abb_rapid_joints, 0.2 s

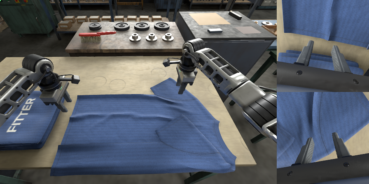R joints 53 21 -46 65 -133 97 -62, 548 -198 888, 1 0 -100, 100 -1 1, 43. L joints 31 42 -29 94 -130 103 -65, 448 310 887, 1 0 -100, -100 0 -1, 42. Torso joints 476. Base. Head 0 49. Camera 118 0 1346, 66 0 -75, 0 -100 0
T_ROB_R: MoveAbsJ [53.3,21.3,-45.9,65.4,-133.1,97.3,-62.2], vmax, fine, tool0;
T_ROB_R: g_MoveTo 42.6;
T_ROB_L: MoveAbsJ [31.0,41.9,-28.6,94.4,-130.0,102.7,-65.2], vmax, fine, tool0;
T_ROB_L: g_MoveTo 41.9;
Set_torso [475.8];
Set_base [0.0,0.0,0.0];
Set_head [0.0,48.7];

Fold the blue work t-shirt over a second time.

T_ROB_R: MoveAbsJ [55.6,18.0,-46.9,58.7,-133.6,95.4,-63.8], vmax, fine, tool0;
T_ROB_L: MoveAbsJ [32.7,40.4,-29.7,91.7,-130.4,102.4,-66.2], vmax, fine, tool0;
